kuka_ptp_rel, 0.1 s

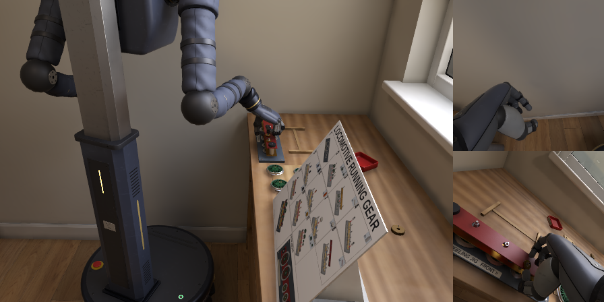R joints -34 13 5 119 -24 -74 77, 271 -387 808, 2 -2 -100, 38 -93 2, 15, tips 18 26 107, 17 68 108, 6 43 74, -10 40 66, -22 39 59. L joints -46 -8 11 114 -27 -39 50, 203 317 749, 0 0 -100, -70 -72 0, 10, tips 15 -29 124, 15 -64 126, 6 -44 74, -10 -40 66, -22 -39 59. Torso joints 823. Base. Camera -894 -719 1418, 80 34 -49, 40 -92 1

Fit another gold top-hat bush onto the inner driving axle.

R: PTP_REL {A1 -0.14, A2 0.03, A3 0.22, A4 1.02, A5 0.27, A6 -0.76, A7 -0.50}
R: GRIP(15.5)
